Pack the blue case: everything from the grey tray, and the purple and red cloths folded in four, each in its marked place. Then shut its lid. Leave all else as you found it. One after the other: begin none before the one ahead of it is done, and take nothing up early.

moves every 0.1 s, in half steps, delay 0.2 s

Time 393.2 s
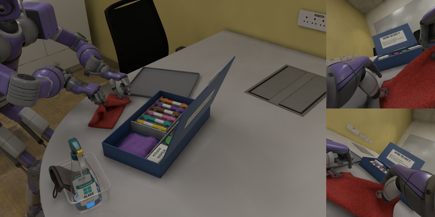C534 R425696550539592498590461479000t516539623i516557625m507545563r490543555e379637484 L445706583535582454417550525022t516479624i515428626m506457574r490460566e373677678

R510496500t499495501m500499510r500497507 Lt495503500
R507496499t499490501i499507500r500498507
R507498499t499494500i499505500r500499505
R507498499t500494500i500505500
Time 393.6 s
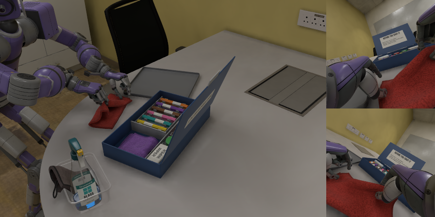C534 R427695550539592498590461479002t516534624i516560625m507542571r490540562e380637484 L445706583535582454417550525022t514479624i515428626m506457574r490460566e373677678

R507498499 Lt498503501
R506498498t500495500i500505500
R506498498t500494500i500506500 Lt499503501
R504494499
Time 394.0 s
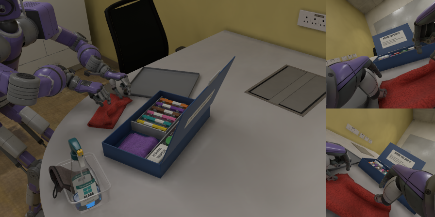C534 R428695550539592498590461479012t515528624i515566625m507543574r490540566e379636484 L445706583535582454417550525022t513479624i515428626m506457574r490460566e373677678

R503490500 Lt500503501
R500484500
R500480500e500482497
R500482500e501484502 Lt500504500
